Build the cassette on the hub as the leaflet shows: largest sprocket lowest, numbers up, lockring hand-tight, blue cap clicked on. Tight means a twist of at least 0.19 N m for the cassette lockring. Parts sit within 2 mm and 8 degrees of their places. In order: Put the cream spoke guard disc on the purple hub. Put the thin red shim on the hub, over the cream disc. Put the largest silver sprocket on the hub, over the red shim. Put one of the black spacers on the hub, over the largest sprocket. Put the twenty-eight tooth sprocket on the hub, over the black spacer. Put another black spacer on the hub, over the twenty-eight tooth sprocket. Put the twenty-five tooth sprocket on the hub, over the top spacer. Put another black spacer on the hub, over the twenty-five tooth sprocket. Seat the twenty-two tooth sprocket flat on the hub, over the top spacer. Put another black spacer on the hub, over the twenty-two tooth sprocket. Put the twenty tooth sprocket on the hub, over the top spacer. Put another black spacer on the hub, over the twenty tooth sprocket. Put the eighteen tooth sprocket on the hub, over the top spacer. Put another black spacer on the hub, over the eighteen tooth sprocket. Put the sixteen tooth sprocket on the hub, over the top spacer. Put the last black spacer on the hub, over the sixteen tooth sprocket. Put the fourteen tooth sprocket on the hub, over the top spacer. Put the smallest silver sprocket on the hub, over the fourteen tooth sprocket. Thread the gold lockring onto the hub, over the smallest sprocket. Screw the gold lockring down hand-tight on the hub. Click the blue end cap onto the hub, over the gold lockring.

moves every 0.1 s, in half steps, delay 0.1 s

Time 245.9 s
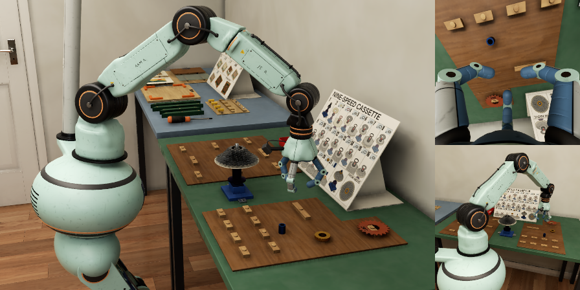C520 R559658582499600501544500590048t500468633i528516633m472516632e490554613

R558546421
R551550428497498498500
R539550447
R522546472500498497500
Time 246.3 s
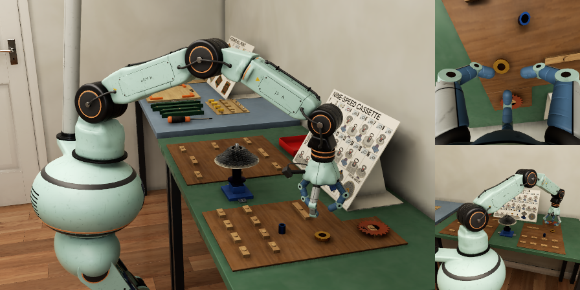C520 R569668567499600500543500591048t500468633i528516633m472516632e497575603

R507534491
hold
R502504501
hold
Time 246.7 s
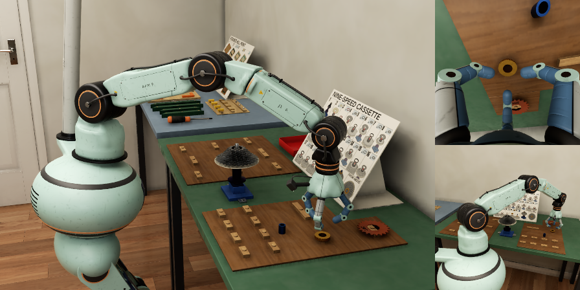C520 R570672565500600500542499591048t500468633i528516633m472516632e498578602

hold
R500510500
R500522500
R500532500
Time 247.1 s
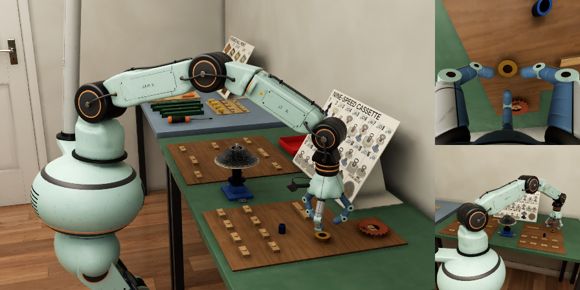C520 R570674565500600500542500591048t500468633i528516633m472516632e499580602

R500536500
R500532500
R500526500
R500514500
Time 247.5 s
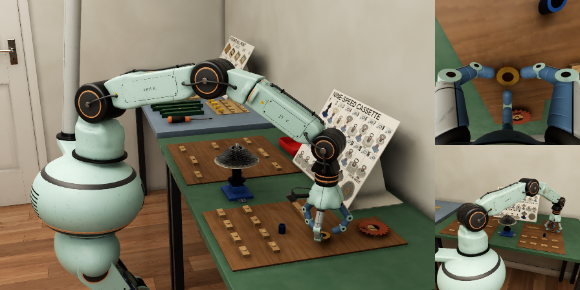C520 R571681565500600500542500591048t500468633i528516633m472516632e500584601

hold
hold
Rt500504500i496498500m504498500
hold
Ri496498500m504498500
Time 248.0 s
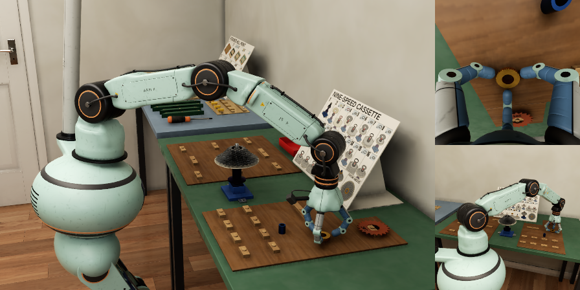C520 R570682565500600500542500591043t500471633i526515633m475515632e500584601

Rt500503500i495497500m504498500
Rt500506500i495497500m504498500
Rm504498500
Rt500501500i495497499m504498500
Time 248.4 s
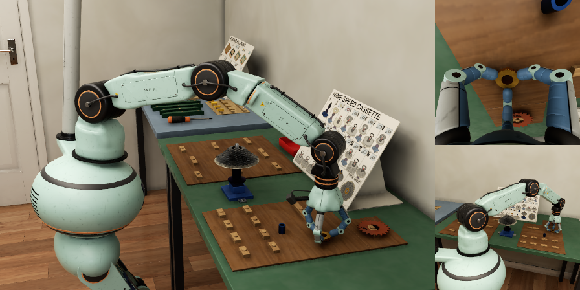C520 R570682565500600500542500591034t500475633i521513633m478513633e500584601

Rt500500499i497498498m502498499
Rt500502498i495497497m505497497
Rm504497497
hold
Rm504498498
hold
Rt500504498i494497497m505497498
hold
R500498500i493496496m506496497
R500486500499498502500t500505497i492496495m507496496
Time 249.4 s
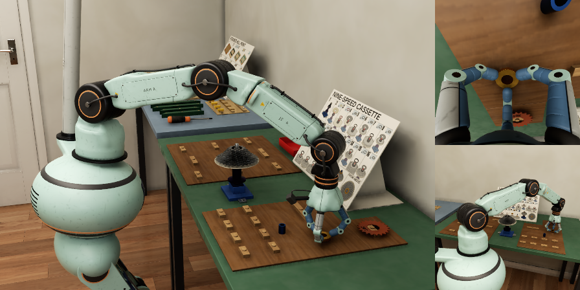C520 R570682565500600500542500591033t500475633i521512633m479512632e500584601

R500472500499496502500
R499454502500486500500t500504498i493497496m506497497
R495442506500476500500
R484444523500470500500
